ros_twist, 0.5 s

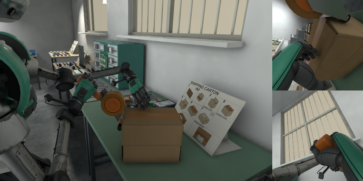R 341 219 348, 49 87 7, 47 -32 82, 0, tips 39 72 98, 20 37 77, 6 35 76, -7 26 73, -18 28 74. L 599 130 207, 48 -34 -81, 49 87 -7, 72, tips 15 -3 124, 21 -90 126, 4 -90 125, -13 -91 122, -28 -92 108. Base. Camera 138 -634 574, 45 83 -31, 88 -47 1

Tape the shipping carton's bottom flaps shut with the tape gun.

right_twist: {linear: {x: 0.006, y: -0.003, z: 0.004}, angular: {x: 0.02, y: 0.02, z: 0.01}}
right_gripper: {position: 0.000}
right_thumb: {thumb_x: 0.000, thumb_y: 0.000, thumb_z: 0.000}
right_index: {index_x: 0.000, index_y: 0.000, index_z: 0.000}
right_middle: {middle_x: 0.000, middle_y: 0.000, middle_z: 0.000}
right_ring: {ring_x: 0.000, ring_y: 0.000, ring_z: 0.000}
right_little: {little_x: 0.000, little_y: 0.000, little_z: 0.000}
left_twist: {linear: {x: 0.000, y: 0.000, z: 0.000}, angular: {x: 0.00, y: 0.00, z: 0.00}}
left_gripper: {position: 0.070}
left_thumb: {thumb_x: 0.000, thumb_y: 0.000, thumb_z: 0.000}
left_index: {index_x: 0.000, index_y: -0.004, index_z: -0.001}
left_middle: {middle_x: 0.000, middle_y: 0.000, middle_z: 0.000}
left_ring: {ring_x: 0.000, ring_y: 0.000, ring_z: 0.000}
left_little: {little_x: 0.000, little_y: 0.000, little_z: 0.000}
cmd_vel: {linear: {x: 0.000, y: 0.000}, angular: {z: 0.000}}
